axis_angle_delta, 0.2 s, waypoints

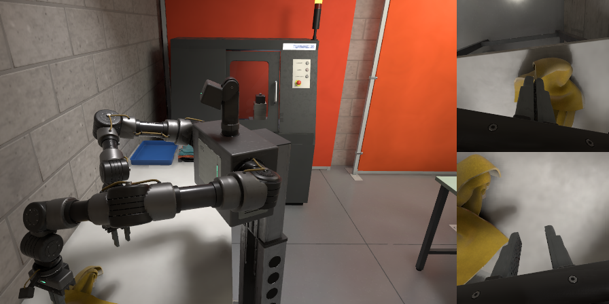R 460 -70 182, 0 0 -100, -93 -37 0, 34. L 662 161 196, -1 0 -100, 70 -72 0, 1. Base. Camera 513 936 934, -40 -83 -39, -90 43 1

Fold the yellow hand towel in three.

right position: 0.1 0.3 -0.2; rotation: 0.00 0.01 -1.00 2.0; gripper: 4.6
left position: 0.0 0.0 0.0; gripper: 0.0
base: 0.0 0.0 0.0
